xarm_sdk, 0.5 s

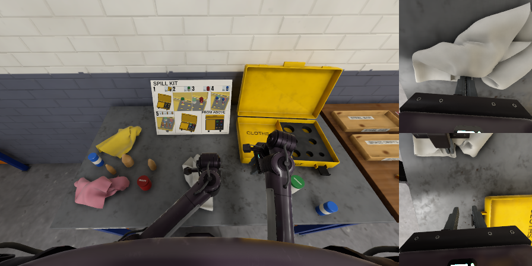R 418 -226 112, 5 15 -99, 100 0 5, 30. L 388 -48 15, 0 -6 -100, 100 -7 1, 2. Base. Head 0 52. Camera 129 -1 716, 62 0 -78, 0 -100 0
right.set_servo_cartesian([418.1, -225.9, 111.5, 177.1, -8.9, 90.4])
right.set_gripper_position(233)
left.set_servo_cartesian([387.6, -47.9, 15.1, 179.5, 3.1, 86.0])
left.set_gripper_position(18)
base.move(0.0, 0.0, 0.0)
head.move(0.0, 51.5)

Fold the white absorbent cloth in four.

right.set_servo_cartesian([418.2, -226.1, 111.4, 177.1, -8.9, 90.4])
left.set_servo_cartesian([383.5, -35.2, 52.1, 179.8, 4.6, 90.2])
left.set_gripper_position(23)
base.move(0.0, -0.1, 0.0)
